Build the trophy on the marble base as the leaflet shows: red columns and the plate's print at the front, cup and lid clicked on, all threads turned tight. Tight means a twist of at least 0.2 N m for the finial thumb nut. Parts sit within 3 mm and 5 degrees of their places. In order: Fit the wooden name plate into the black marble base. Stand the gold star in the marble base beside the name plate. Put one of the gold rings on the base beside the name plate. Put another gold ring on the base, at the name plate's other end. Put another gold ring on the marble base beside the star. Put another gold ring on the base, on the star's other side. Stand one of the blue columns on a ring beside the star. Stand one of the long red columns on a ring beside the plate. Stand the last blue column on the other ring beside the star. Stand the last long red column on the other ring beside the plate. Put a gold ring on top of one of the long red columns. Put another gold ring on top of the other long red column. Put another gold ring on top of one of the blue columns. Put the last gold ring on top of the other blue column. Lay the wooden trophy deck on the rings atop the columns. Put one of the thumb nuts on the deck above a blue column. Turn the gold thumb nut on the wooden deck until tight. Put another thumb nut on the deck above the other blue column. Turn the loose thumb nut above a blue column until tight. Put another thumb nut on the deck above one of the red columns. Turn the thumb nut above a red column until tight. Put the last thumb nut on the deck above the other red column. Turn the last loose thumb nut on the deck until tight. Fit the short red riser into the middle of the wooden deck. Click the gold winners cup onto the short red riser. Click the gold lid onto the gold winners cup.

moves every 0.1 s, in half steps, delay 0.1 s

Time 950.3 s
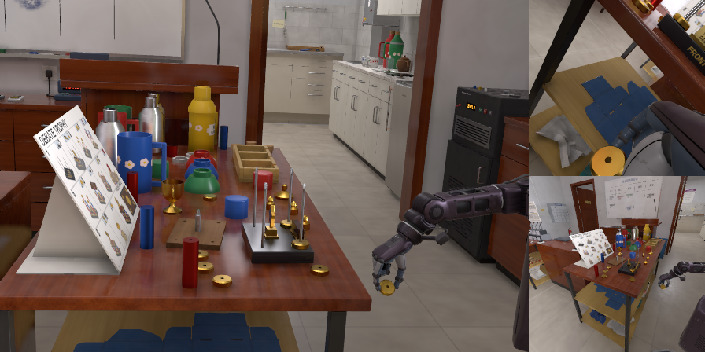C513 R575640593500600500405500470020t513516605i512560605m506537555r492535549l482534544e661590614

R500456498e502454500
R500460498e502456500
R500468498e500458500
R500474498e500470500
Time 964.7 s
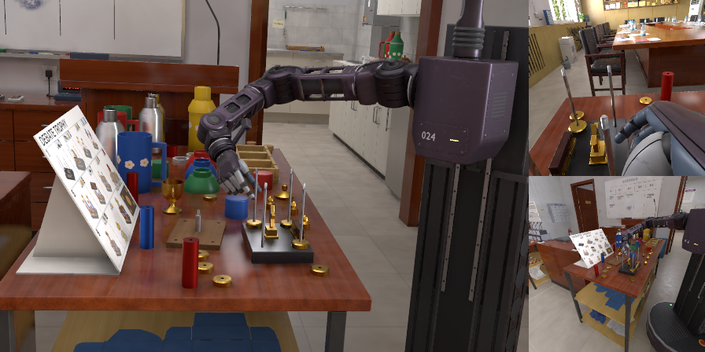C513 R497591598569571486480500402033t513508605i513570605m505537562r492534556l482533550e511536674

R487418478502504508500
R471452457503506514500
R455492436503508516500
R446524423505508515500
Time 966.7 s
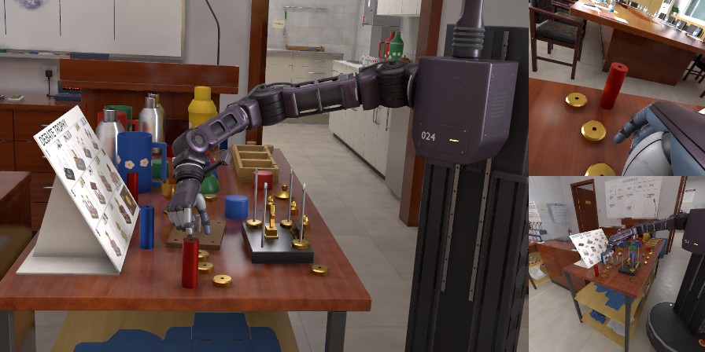C513 R470605563534593487464500407033t513508605i513571605m505537562r492534556l482533550e502547640

R502550500e505522483
R502544500
R502530500
R502512500
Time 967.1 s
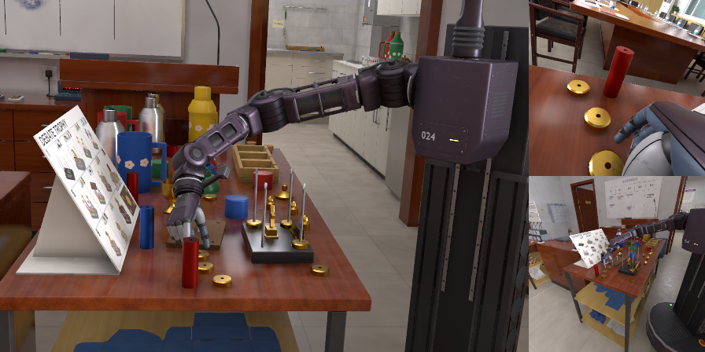C513 R470614563535593487464500407033t513508605i513571605m505537562r492534556l482533550e503551637

hold
hold
Rt500504500i500495500
hold
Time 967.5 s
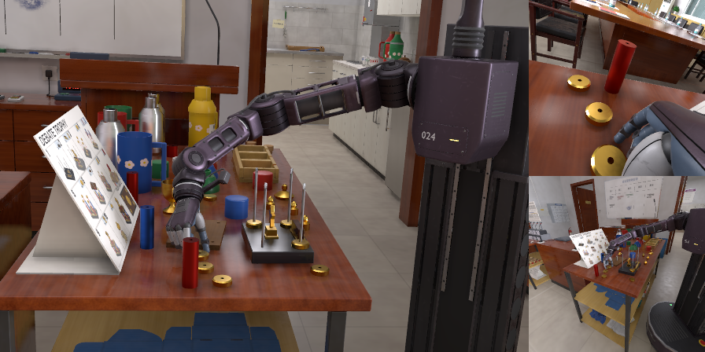C513 R470615563535593487464500407032t513508605i513571605m505537562r492534556l482533550e503552636

Rt499504500i499495500
Rt499504500i500495500
Rt499504500i500495500
Rt499504500i500495500
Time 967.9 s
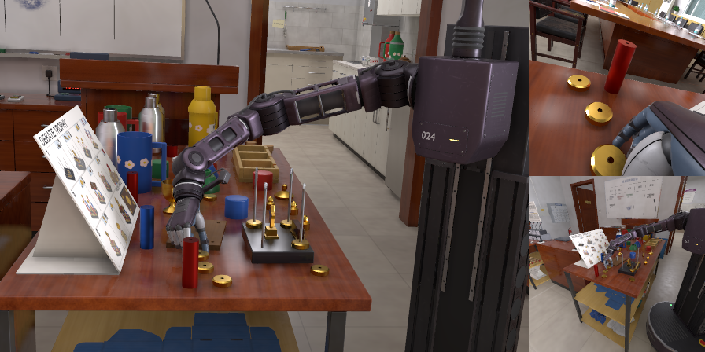C513 R470615563534593487463500407026t513512605i513564605m505537562r492534556l482533550e503552636

Rt500505500i500495500
Rt500505500i500495500
Rt499501500i500499500
Rt500506499i501494499r500500499l500500499
Rt500512498i501488497m500500498r500500497l500500498
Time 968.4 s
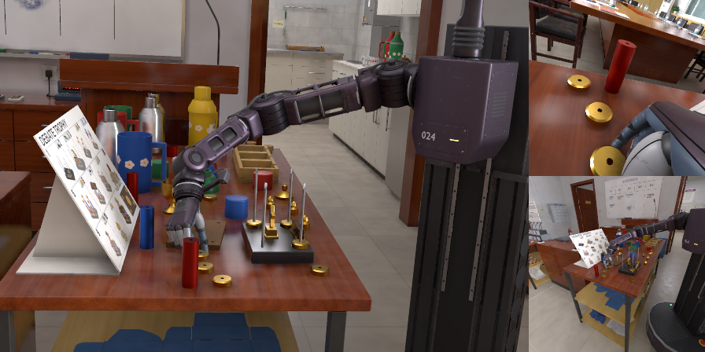C513 R470615563534593487463500407021t513514605i513560606m505536562r492534556l482533550e503552636

Rt501516497i502484496m500500497l501500498
Rt500513497i501488496r500500498l501500498
Rt500508498i501493498m500500497r500500498l501500498
Rt500507499i501495499r500500498l500500498
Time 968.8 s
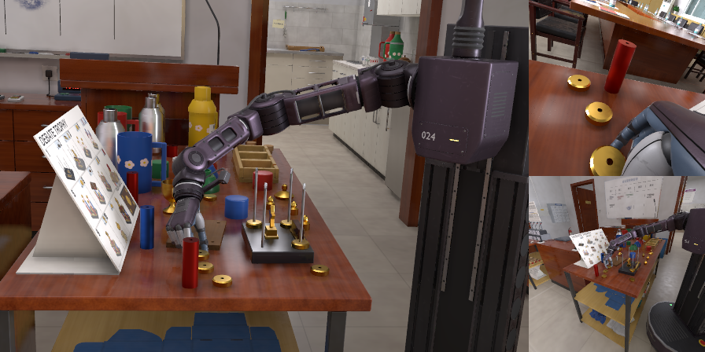C513 R470615563534593487463500407019t513515605i513558605m505537559r492534553l483533548e503552636

Rm500500497r500500498l500500498
Rr500500498
R502498500t500507499m500500498l500501499
R502488500500498500500
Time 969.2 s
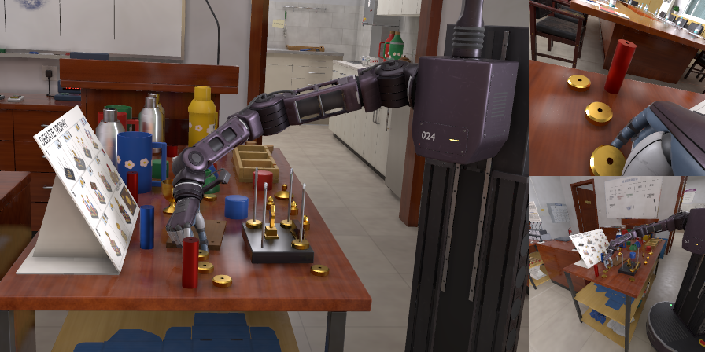C513 R470615563534593487464500407020t513515604i513559605m505537556r492534550l482533545e503552636

R502474500500494500500
R504450499500490500500t500506499m500501500r499501499l500501499
R504426499500484500500
R508406498500478500500
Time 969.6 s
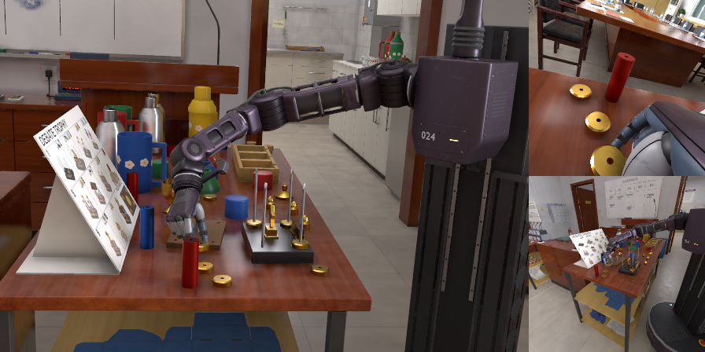C513 R470608563535593489469500405020t513515604i513559605m505537555r492535549l482535544e503550637

R514398497500472500500t501508499i500492498m500500499r500501499
R530398498500468500500t501509499i500490498l500500499e493450504
R551406500500466500500t501511498i501489497m500500498r500501499
R569418500500466500500t501513498i502488497r500501499
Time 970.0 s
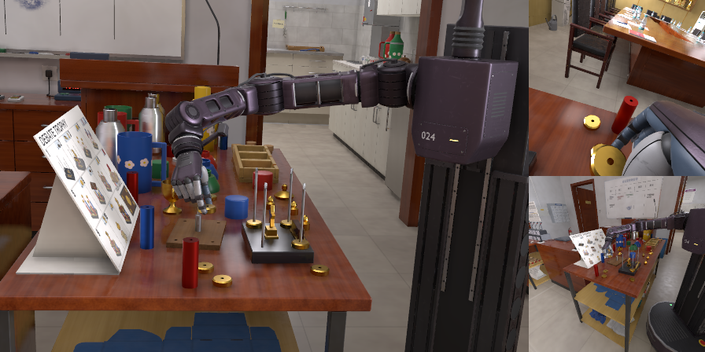C513 R474588563536593496489500401020t513515604i512559605m505537554r491535548l482535544e501541638

R582426502500466500500t501514497i502487496
R588432501502468500500t502515497i502486496
R592440500502468498500r500500499
R586466499500464498500t501515497
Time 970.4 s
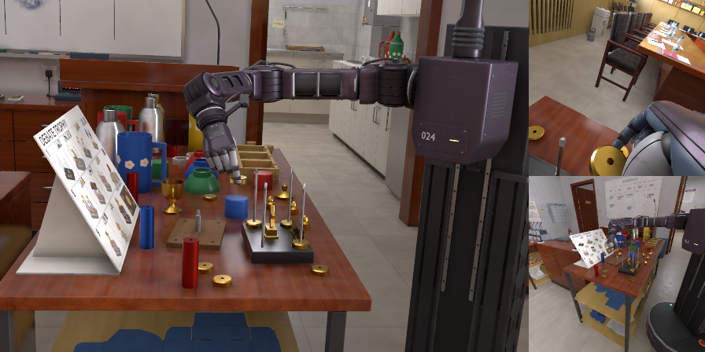C513 R490573563536593505512501401020t513516604i513558605m505537553r491536548l482535543e500534642

R571492500500464498500
R545502499500476498500
Rt501513498i502489498
Rt501508499i501493499
